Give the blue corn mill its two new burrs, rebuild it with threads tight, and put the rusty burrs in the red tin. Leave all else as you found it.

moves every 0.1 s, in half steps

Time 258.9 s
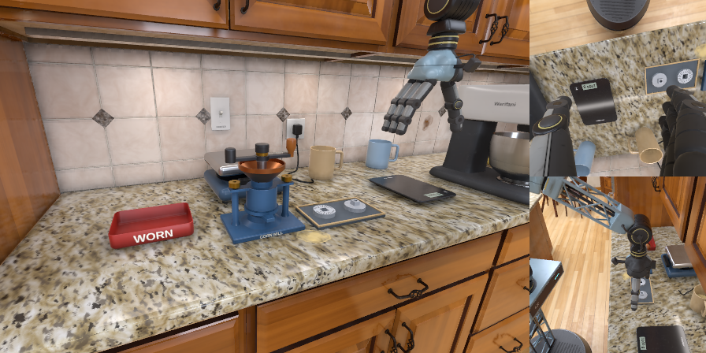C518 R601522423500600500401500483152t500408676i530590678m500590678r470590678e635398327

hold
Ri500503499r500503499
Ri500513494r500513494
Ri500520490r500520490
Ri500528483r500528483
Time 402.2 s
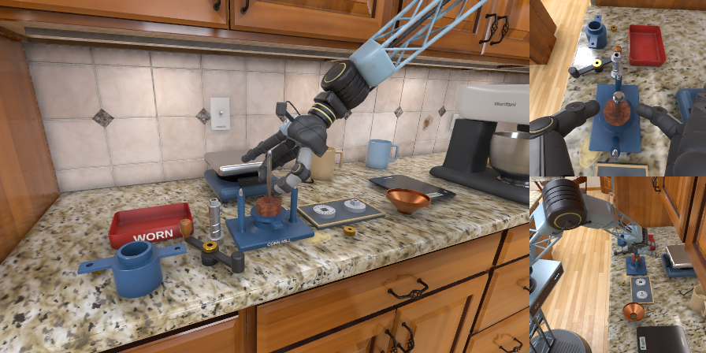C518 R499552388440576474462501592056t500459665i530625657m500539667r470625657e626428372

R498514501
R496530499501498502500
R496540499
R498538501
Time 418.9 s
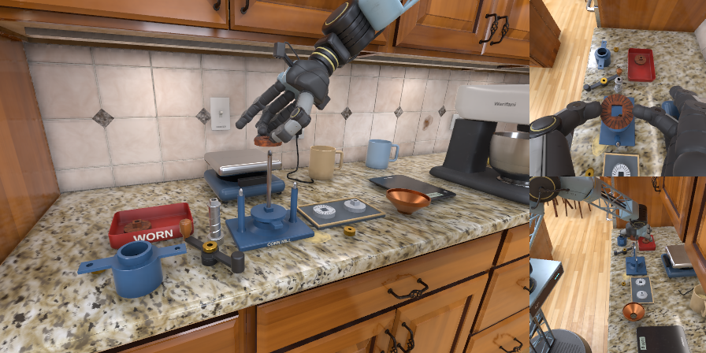C518 R497525384441577474461501592046t500463661i530595676m500533662r470595676e620410350

R472510440505500490500
R463524432506500487500
R453532435508500485500
R443542441507500483500e434508492
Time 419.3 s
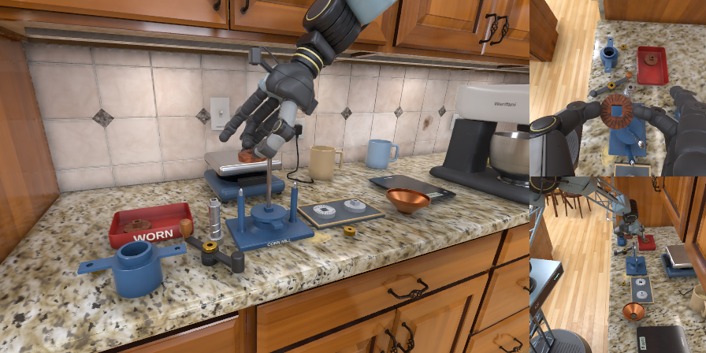C518 R489531371449583478461501592046t500464661i530595676m500533662r470595676e611407344

R431548451508500480500e429524513
R422554473510500478500e416540528
R413554493511500477500e405552531
R413550510511500477500e404560534
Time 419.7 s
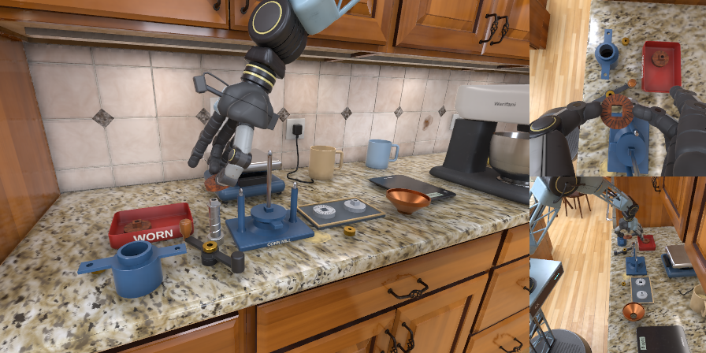C518 R472543366463591483461501592046t500464661i530595676m500533662r470595676e594415349

R416546526510500480500e403562526
R420542537510502480500e397564513
R418542544510502480500
R418540550513500481500
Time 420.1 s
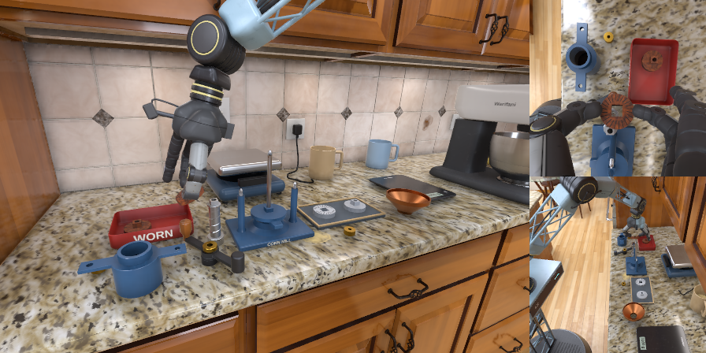C518 R455552374477597489462502592046t500464661i530595676m500533662r470595676e573430353

R420538556511500482500
R426534556510500484500
R435530553508500487500
R449524544508500491500
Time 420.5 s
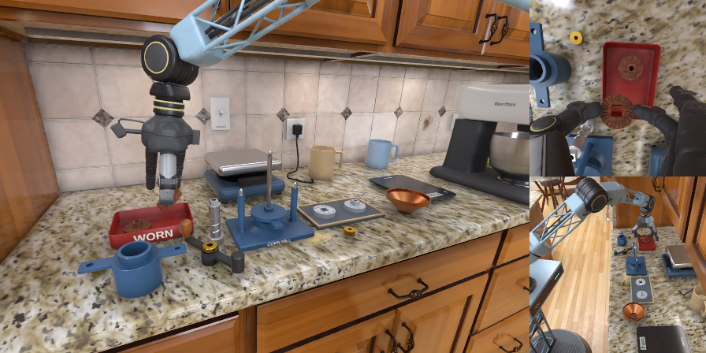C518 R440560385489599494462501592046t500464661i530595676m500533662r470595676e552448353

R463516533504500494500
R478508522503500497500
hold
hold
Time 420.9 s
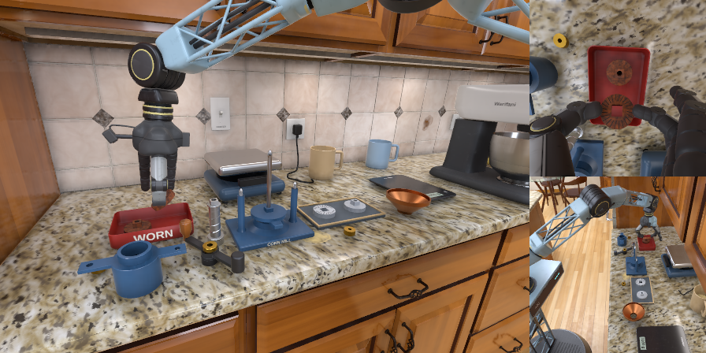C518 R436562389491600496462501592046t500464661i530595676m500533662r470595676e545457353

hold
hold
R501514502
R500530500
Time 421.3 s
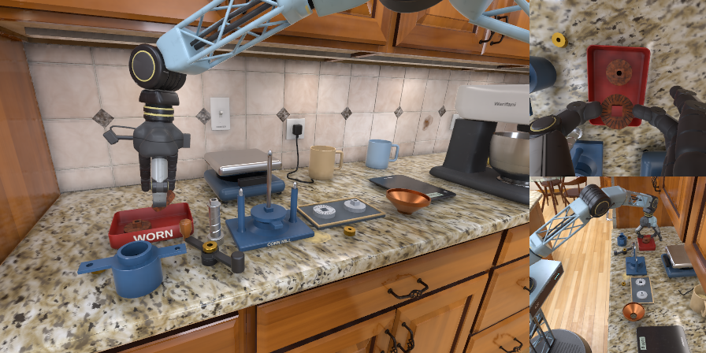C518 R436563389491600496462500592046t500464661i530595676m500533662r470595676e545457353

R500542500
R500542500
R502534499503500501500
R502524499
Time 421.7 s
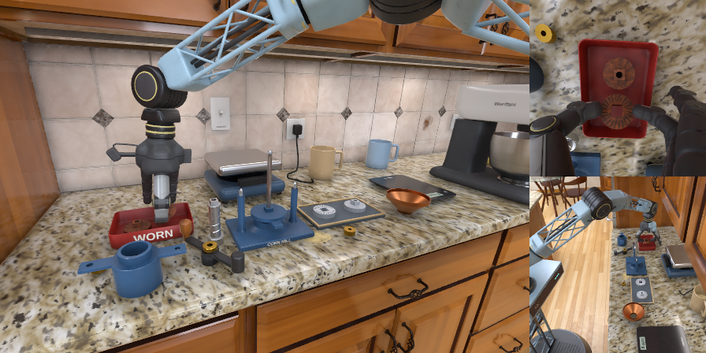C518 R436572389491600497462499592046t500464661i530595676m500533662r470595676e544461354

R502516499
R500510500
hold
hold
hold
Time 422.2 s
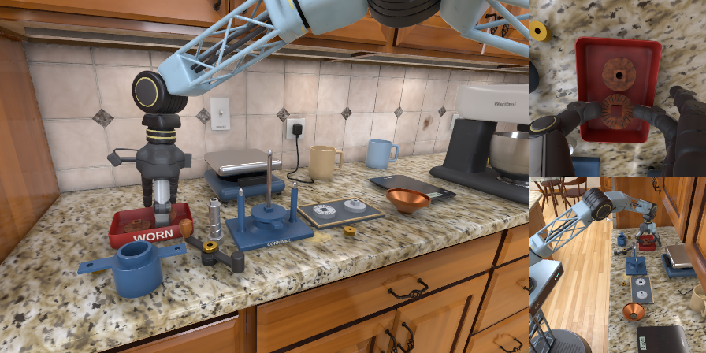C518 R436574389491600497462499592046t500464661i530595676m500533662r470595676e543462354

R502500499t500512494m500481493
R502500499500500500500t500500501m500499500
Rt500499501m500500501
Rm500501502
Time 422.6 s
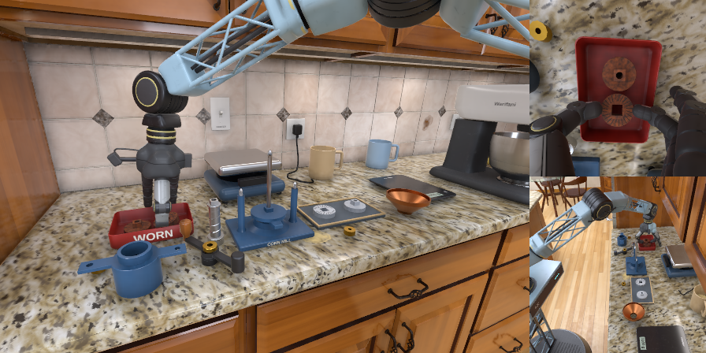C518 R436574389491599496462500592046t500464661i530595676m500533663r470595676e543462354

Rt500499502m500502503
Rt500498502m500502503
Rt500497504
Rt500497503
Rm500501501
Rt500498500
Rt500499498m500501501
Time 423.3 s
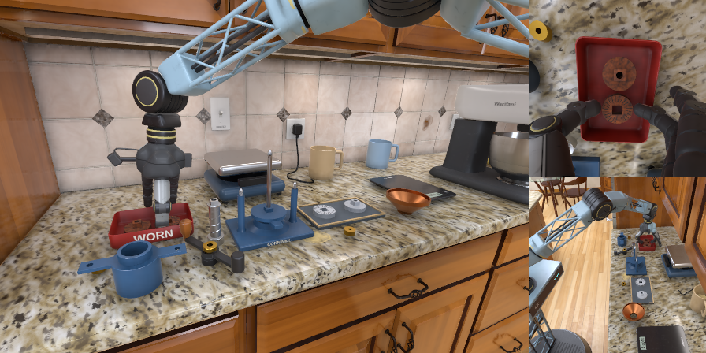C518 R436574389491600497462500592052t500461665i530595676m500536666r470595676e543462354

Rm500501501
R500500500
R500496500t500500501
R500486500
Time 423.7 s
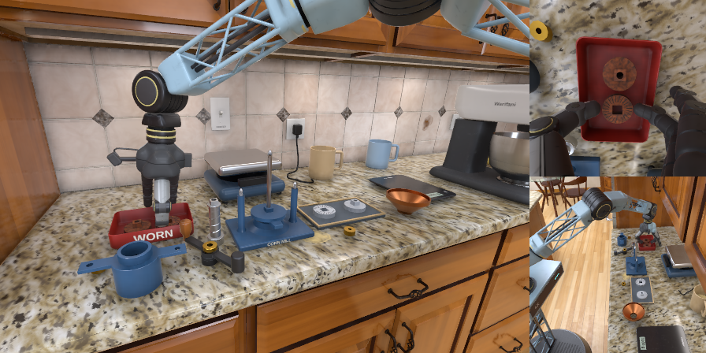C518 R436574389491600497462499592052t500461664i530595676m500536667r470595676e543461354

R500476500t500500502i500502499r500502499
R500466500t500499501i500515492m500501500r500515492
R500460500i500517491m500502500r500520489
R500466500i500516490r500520488
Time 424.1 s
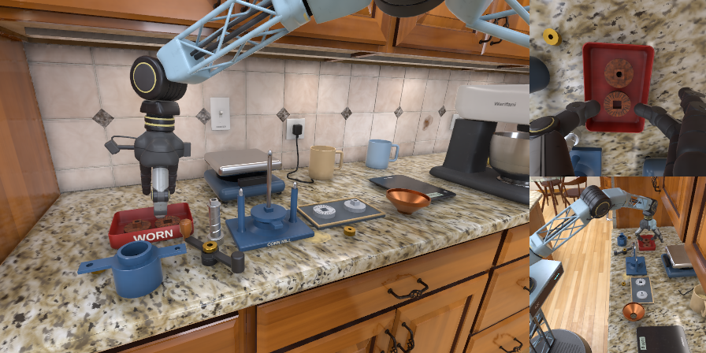C518 R436566389490599497462499592054t500460665i530609669m500537667r470610668e544459353

Ri500516489m500502500r500515489
R502498499t500499499i500513490r500511491
Ri500510492
hold
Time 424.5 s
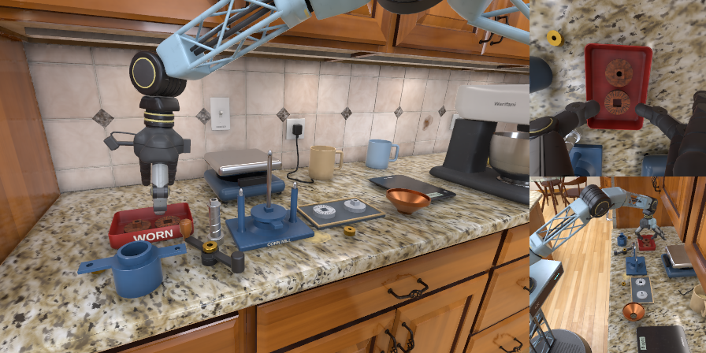C518 R436565389491600497462499592056t500459665i530623658m500539667r470623658e545458353

Rr500502498
R503498501
R514490497
R527480493
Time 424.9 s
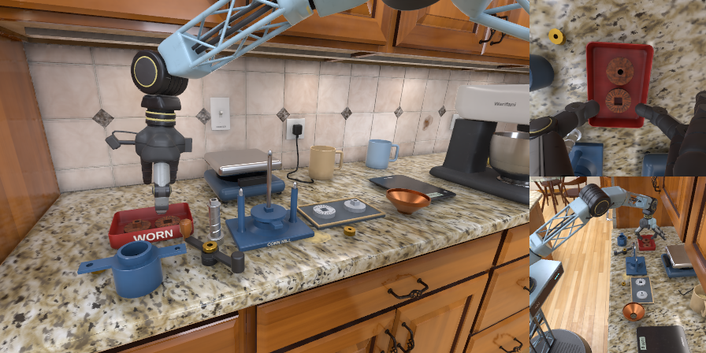C518 R438564389491600497462500592057t500459664i530624657m500539667r470624657e546456353

R546468487
R560458484499498503500e559432506
R577450483494496508500
R587444484490496516500
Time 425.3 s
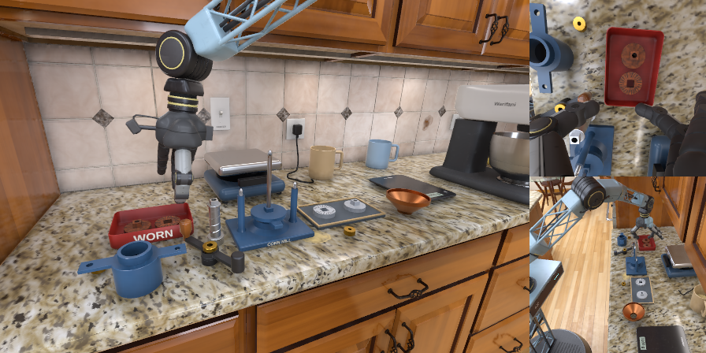C518 R451556385486599495460499592057t500459664i530624657m500539667r470624657e558442354

R594442486488494521500e608406496
R595444487487492523500e603408481
R596446491485492526500e600418477
R599448501484492527500e601430481
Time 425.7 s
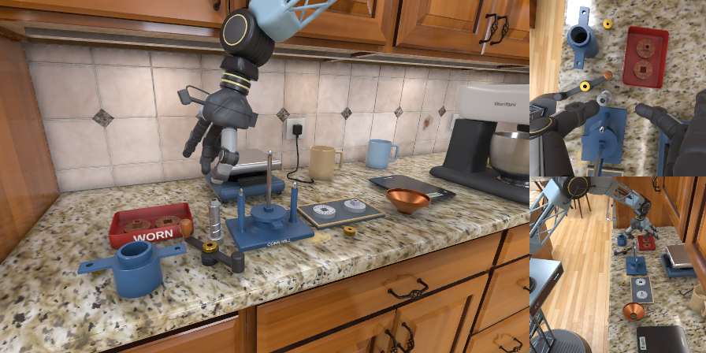C518 R471544382470594486455499589057t500459664i530624657m500539667r470624657e580423350

R602450508484492527500e599444486
R599454512482490527500e591456489
R601460517482490527500e579466491
R601464524483492525500e567474493
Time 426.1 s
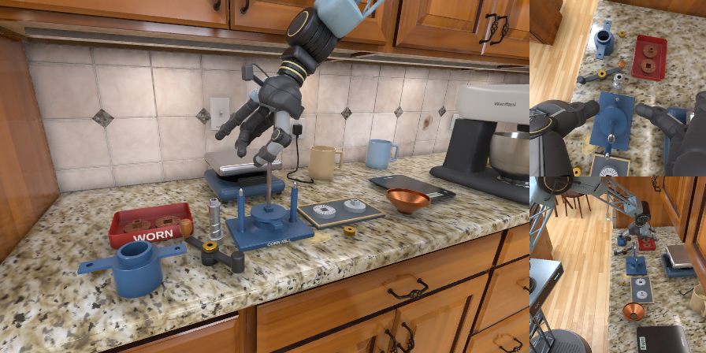C518 R491535385454585473450500586057t500459664i530624657m500539667r470624657e599412347

R599470530484492522500e565486506
R596478536485492520500e566496520
R597488544488494515500e561502524
R599496549
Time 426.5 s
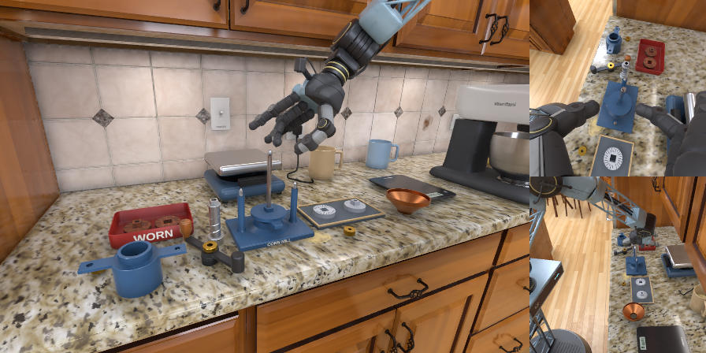C518 R511531392445576465446500584057t500459664i530624657m500539667r470624657e612410348

R594512553
R587530553496500501500
R578552552
R568568547
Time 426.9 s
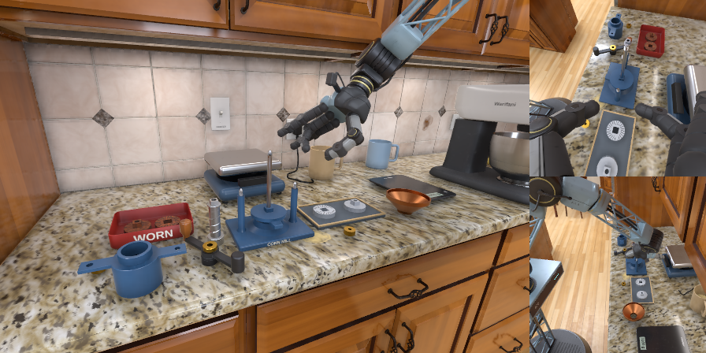C518 R529538403444575464446501584057t500459664i530624657m500539667r470624657e620413354

R552582535
R539592527
R525592517
R514584510
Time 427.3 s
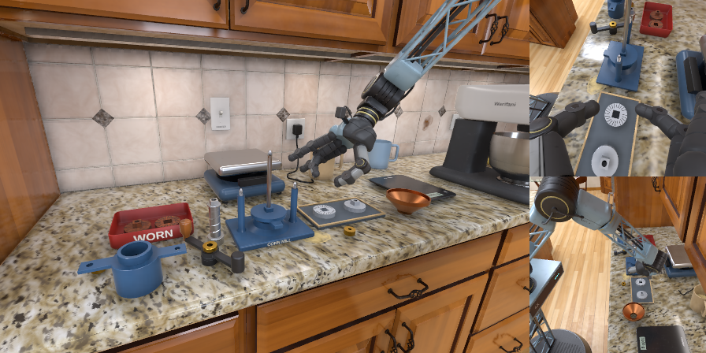C518 R536557408445574463446502584057t500459664i530624657m500539667r470624657e623422366

R506566504
R503548501
R503526501
R502510499502500499500
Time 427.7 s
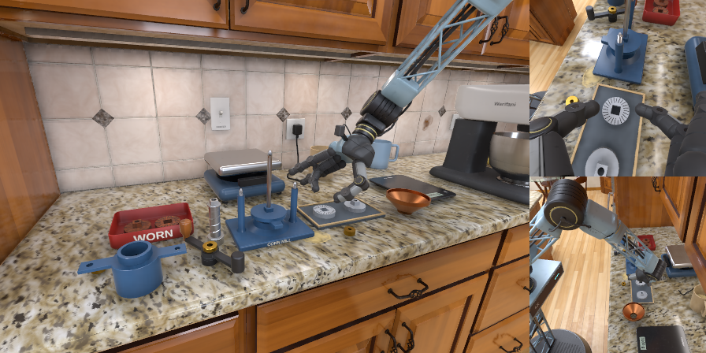C518 R537566409445575463446501584057t500459664i530624657m500539667r470624657e623428372

hold
hold
R497510497
R494520496
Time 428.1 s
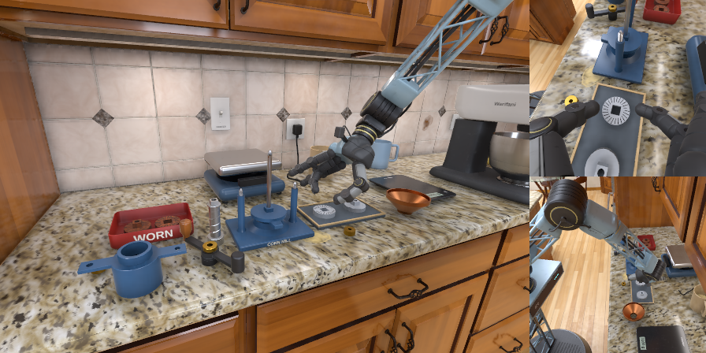C518 R537567408445575464446501584057t500459664i530624657m500539667r470624657e623429373

R494530496
R497530497
R499528496
R499526498
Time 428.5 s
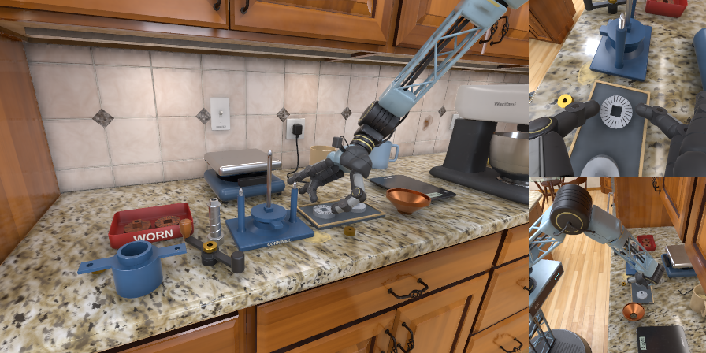C518 R536573407445575464446501584057t500459664i530624657m500539667r470624657e623432376

R500520500
R501512502
R500506500
hold
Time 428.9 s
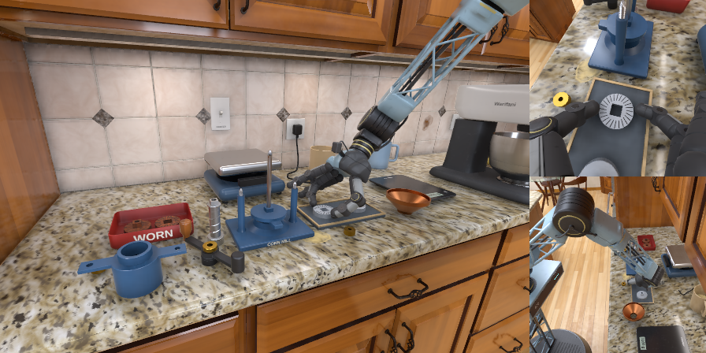C518 R536576408445575464446501584057t500459664i530624657m500539667r470624657e623434378

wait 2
Rt500504495m500497495
Rt500505493m500495493
hold
Rt500499502m500496497
Rt500499504
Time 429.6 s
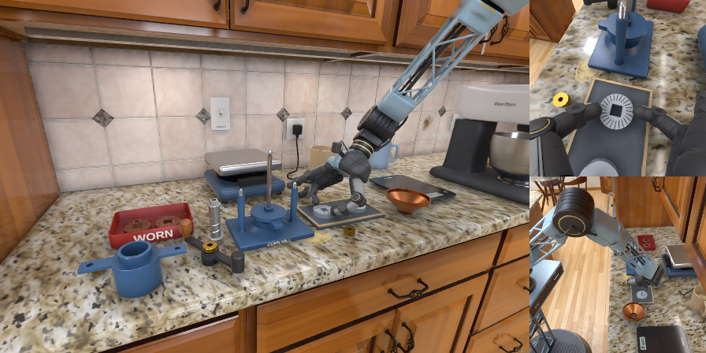C518 R536576408445575464446501584047t500463658i530624657m500533660r470624657e623434378

Rt500507500i500496504m500487495r500496504
Rt500500499i500501500m500498500r500501500
Rt500503499i500498502m500495498r500498502
Rm500494498r500497502
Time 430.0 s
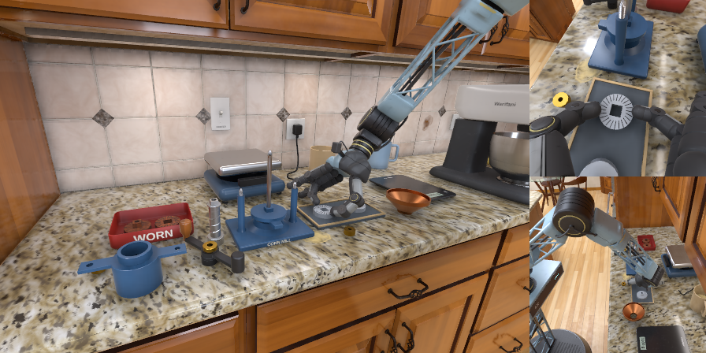C518 R536576408445575464446501584047t500462660i530623658m500532660r470624658e622434378

Rt500505498i500497502m500492497
Rt500506498i500497502m500491497r500498502
R500500500499500498500t500507497i500497502m500490497r500499501
Rr500499501
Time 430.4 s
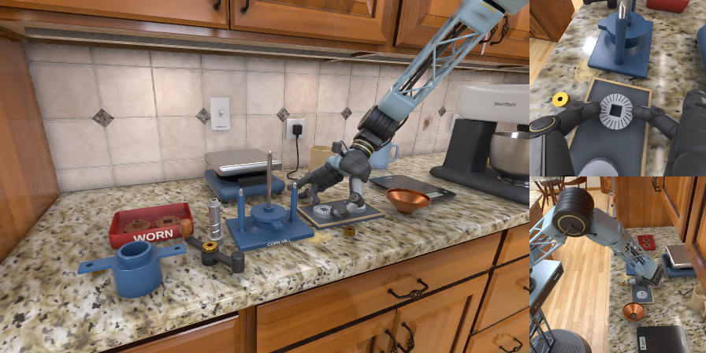C518 R536576408445575464446500584047t500462661i530615665m500532660r470620661e622434377

Rt500508497i500503498m500489496r500497502
R502498499i500503497m500488495
R502496499t500509496m500487495r500496503
R499492498i500502499m500486494r500493505
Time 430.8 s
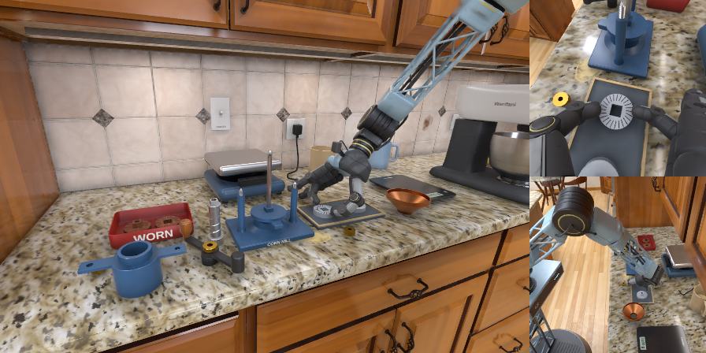C518 R536576408445576464446501584047t500462661i530613667m500532660r470619662e622434377

R499488498t500510496m500485494r500492506
R500482500i500503498m500484494r500493505
R500476500t500511495m500483493r500493504
R499466498i500498501r500495503
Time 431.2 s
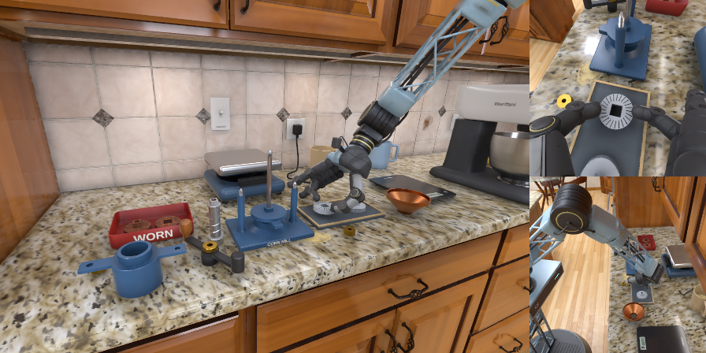C518 R536572408445576464446501584046t500462661i530616665m500532660r470611668e622432375

R497454491t500512495m500482492r500495503
R493440479i500497502m500481492r500496502
R486432465t500513495i500494504r500496502e491450448
R478426453i500493504m500480491r500496502
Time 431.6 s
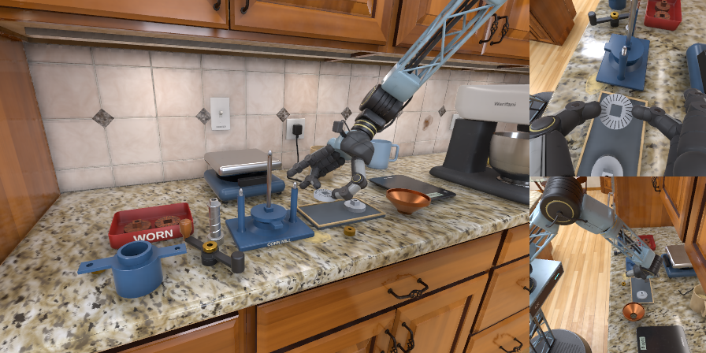C518 R534561404445576464446501584046t500462661i530612667m500532660r470605671e622424367

R469422445
R465420444t500515494i500495503m500478490r500497502
R461420447i500494503r500497502
R453422454t500516493i500494503m500477489r500497502
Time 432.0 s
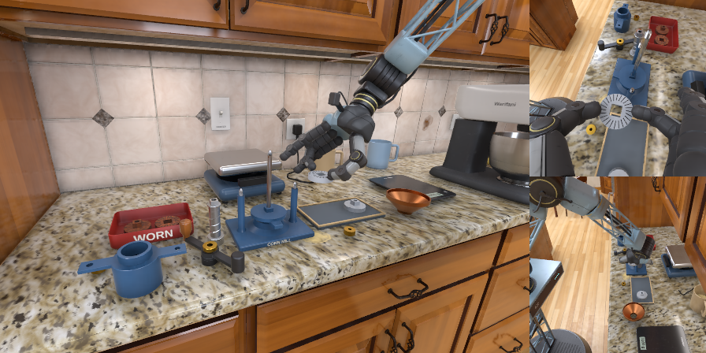C518 R527545392445576464446501584046t500462661i530604672m500532660r470601673e620412353

R446422459498498501500
R437424470t500517493i500496502m500476489r500497502
R431426483i500496502m500475488r500496502
R428436492
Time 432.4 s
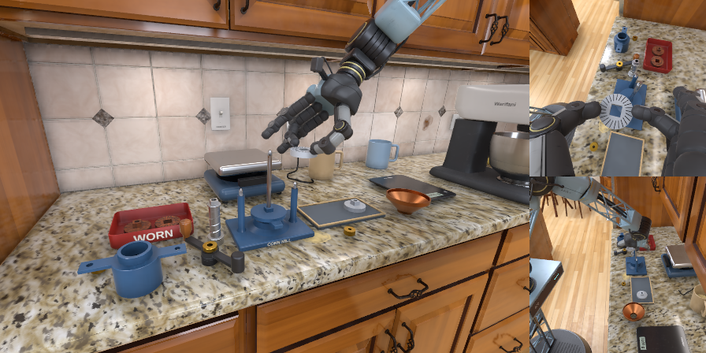C518 R514529386446576464446501584046t500462661i530598674m500531660r470598675e616407344

R429450502t500517492i500497502r500497501
R438468510
R449488513i500498501
R466504511501500502500r500499500
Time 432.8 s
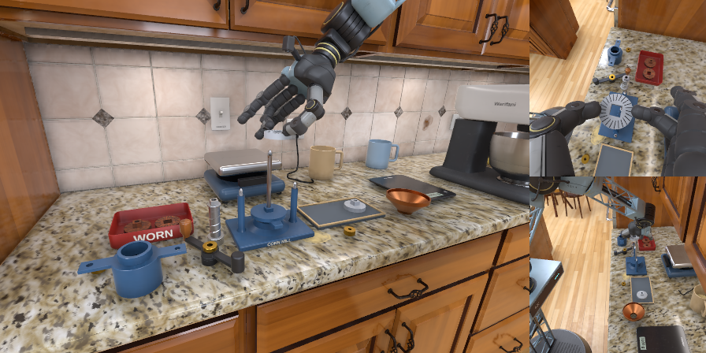C518 R501522387446576463445502584046t500462661i530596676m500531660r470595676e610408345

R482516508m500476488
R492518503
R496510501
hold
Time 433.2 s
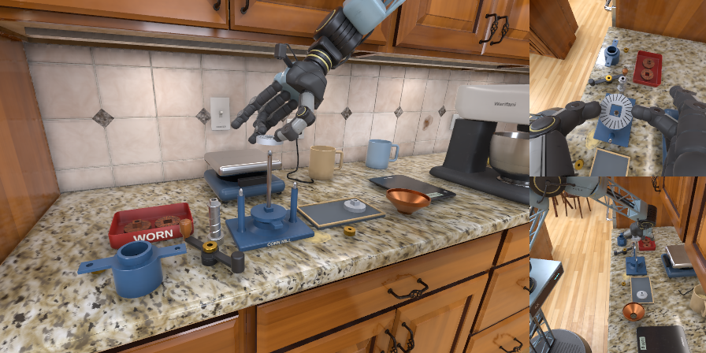C518 R498525388446575463445501584046t500462661i530595676m500531660r470594676e609411348

hold
R502498499
hold
hold
R502498499
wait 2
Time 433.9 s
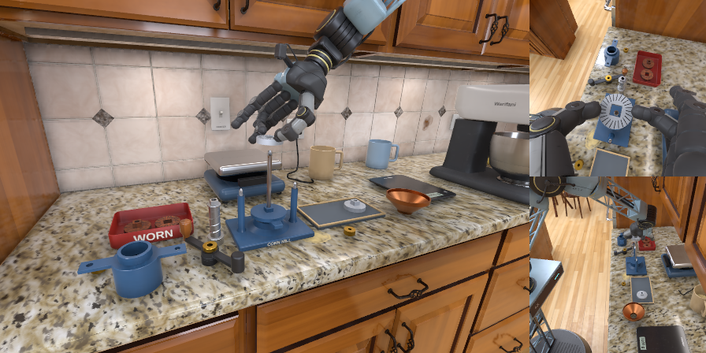C518 R498525388445575464445501584046t500462661i530595676m500531660r470594676e609410348

hold
R500504500
R501512502
R501524502
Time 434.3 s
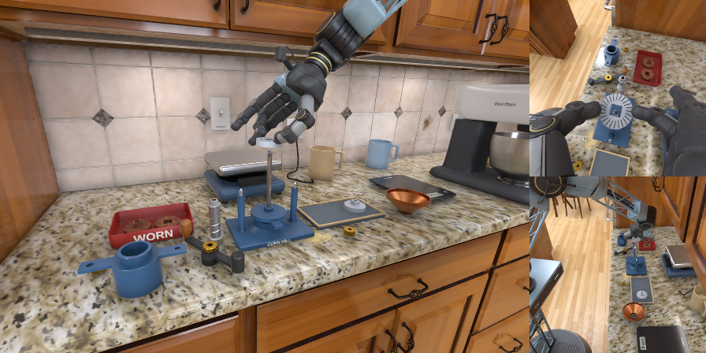C518 R498527388445575464445501584046t500462661i530595676m500531660r470594676e609411349

R503534501
R502548499
R500562500
R500580500
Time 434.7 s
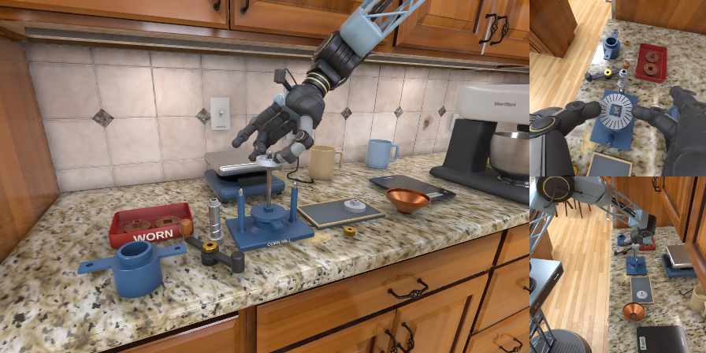C518 R498536388445575463445501584046t500462661i530595676m500531660r470594676e607415354

R501588502
R503586501
R503574501
R502556499
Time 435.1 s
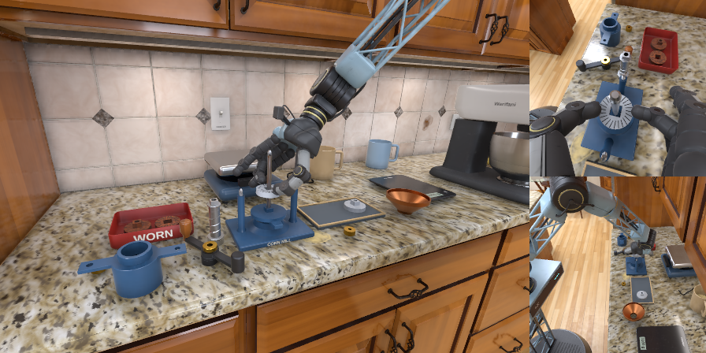C518 R498556388445575463445501584046t500462661i530595676m500531660r470594676e605423364

R502538499
R502518499
hold
R500498500
hold
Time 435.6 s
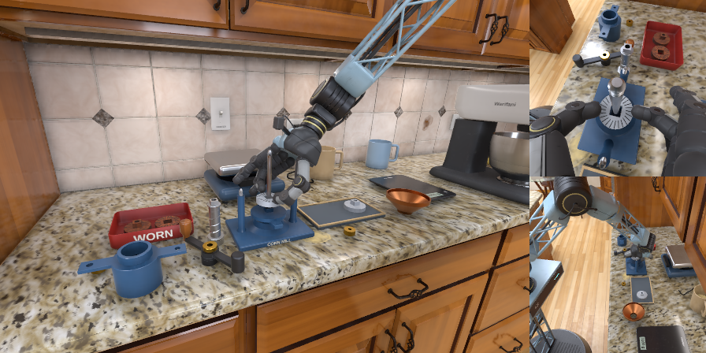C518 R498559388445575463445501584046t500462661i530595676m500531660r470594676e605426367

hold
hold
R502504499
R502510499e494504500
R500514500
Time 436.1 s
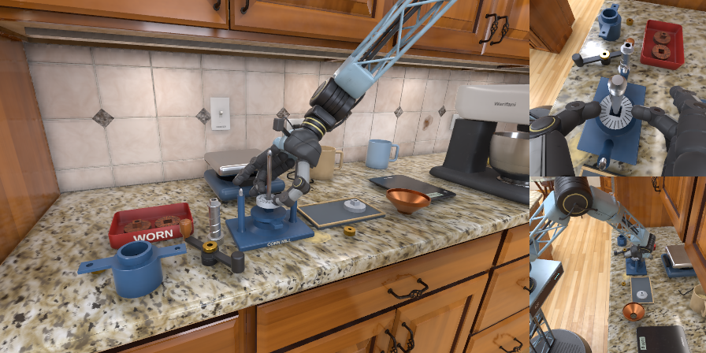C518 R499561388445575463445501584046t500462661i530595676m500531660r470594676e604427367

R500514500
R500514500
R502512499
R500510500
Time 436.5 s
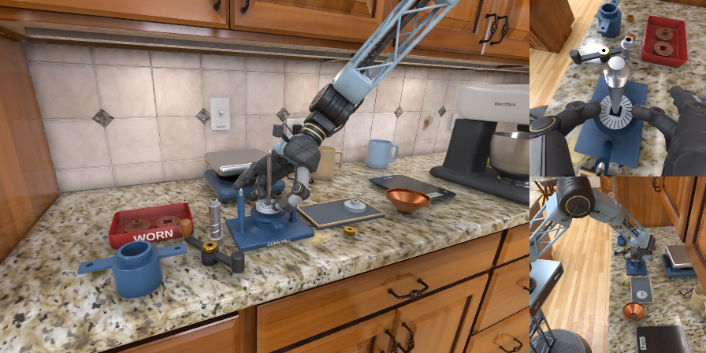C518 R498564388445575463445501584046t500462661i530595676m500531660r470594676e603428368

R500506500
hold
R502500499
hold
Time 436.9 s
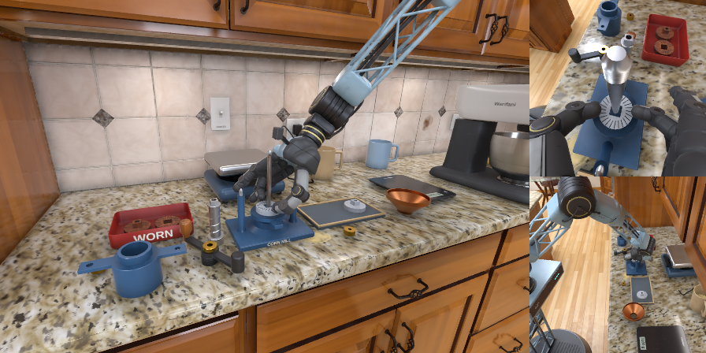C518 R498565388445575463445501584046t500462661i530595676m500531660r470594676e603429369

hold
R500500500t500513495m500481492
Rt500504499m500493498
Rt500500501m500500501
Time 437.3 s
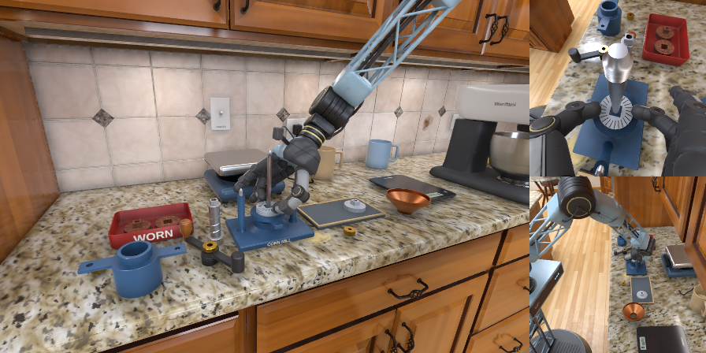C518 R498565388445575463445501584046t500462661i530595676m500531660r470594676e603429369

Rt500499501m500501500
Rt500499502
Rt500498503m500502500
Rt500495506i500502499m500504502r500502499
Rt500496506m500505504
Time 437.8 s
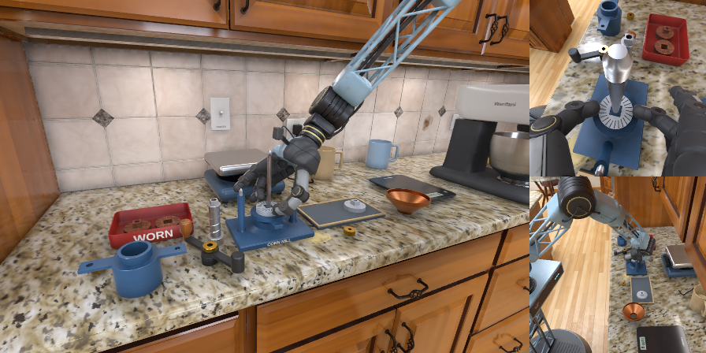C518 R498565388445575463445501584053t500458666i530595676m500534662r470595676e603429369

Rt500497504m500504503
Ri500509496m500504504r500509496
Rt500501498i500518490r500518490
Rt500502497i500518489r500520488
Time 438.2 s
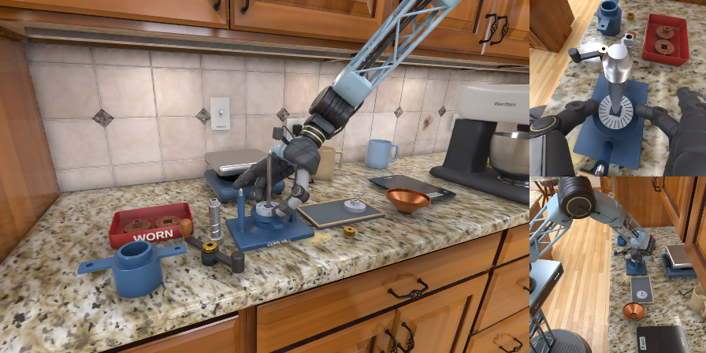C518 R498565388445575463445501584059t500457668i530608670m500539666r470607670e603429369

Rt500502496i500514491m500500501
Rt500502497i500511492r500511492
R500498500i500507494
R500494500
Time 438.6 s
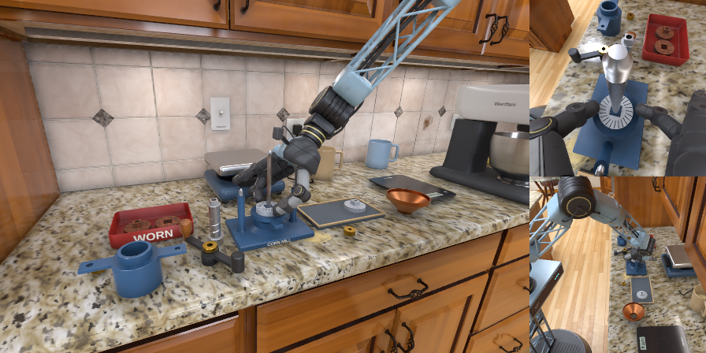C518 R498565388445575463445501584057t500459665i530620661m500539667r470621660e603429369

R500488500i500502498
R500478500i500502498r500502499
R500468500i500503498r500502498
R500458500i500503497r500502498
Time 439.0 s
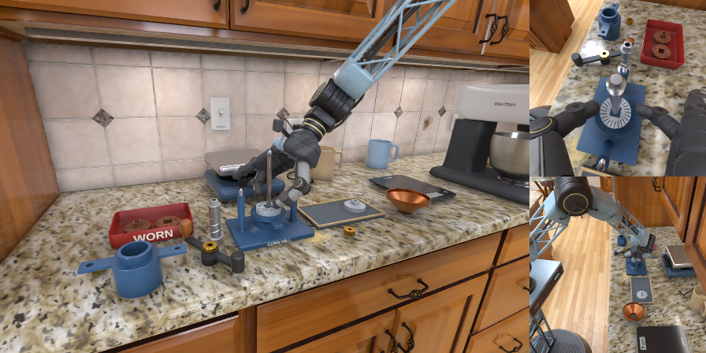C518 R498559388445575464446501584057t500459664i530618663m500539667r470623659e604427367

R502458499i500505496r500502498
R502472499i500506495
R500490500
hold
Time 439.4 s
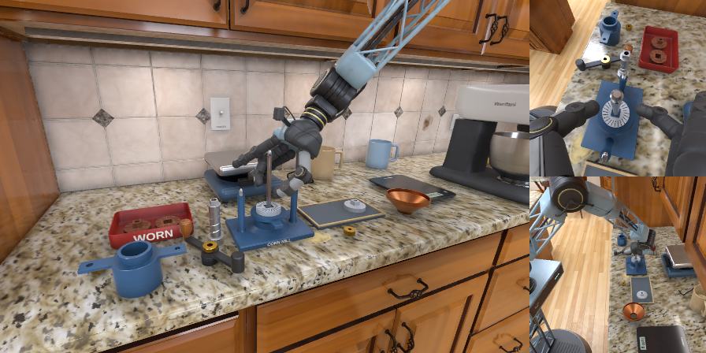C518 R498555388445576464445501584057t500459665i530624658m500539667r470624657e605423363

hold
R509490503500502500500
R522482510
R540480518500504500500
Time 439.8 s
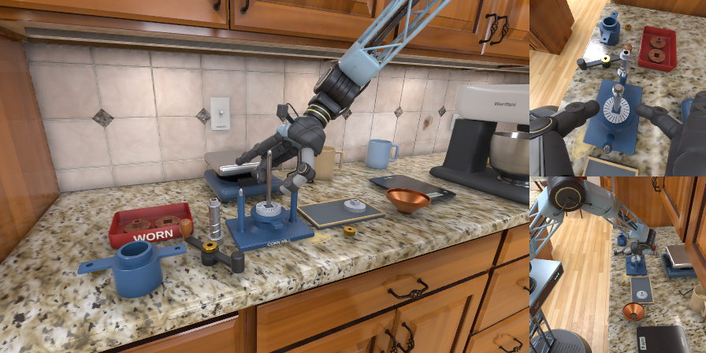C518 R501552389445576464446501584057t500459665i530624658m500539667r470624657e606422362

R557484525500506500500
R573488535500508500500
R585494539500508500500
R590498542498510501500
